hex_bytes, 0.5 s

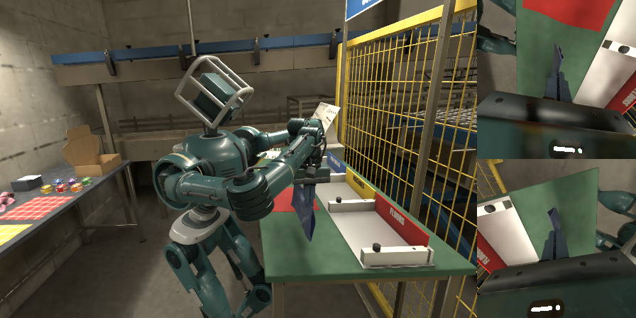R 196 378 690, 0 100 -1, -100 0 1, 2. L 198 377 858, -1 100 1, 100 1 -1, 2. Base. Camera 559, -2 30 95, 100 7 0

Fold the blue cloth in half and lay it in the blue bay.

800800800800800800FFF800800800800800800FFF7F281F80D
